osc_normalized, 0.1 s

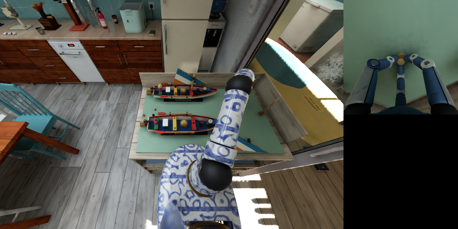R 569 -312 880, -1 0 -100, 97 25 0, 16, tips 0 -15 148, 14 8 147, -14 8 147. Base. Head 0 57. Camera 10 151 1594, 55 0 -84, 0 -100 0

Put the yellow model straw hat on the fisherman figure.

[0.000, 0.000, 0.000, 0.000, 0.000, 0.000, 1.00, 0.000, 0.020, -0.008, -0.030, -0.016, -0.011, 0.030, -0.016, -0.011, 0.000, 0.000, 0.000, 0.000, 0.000]
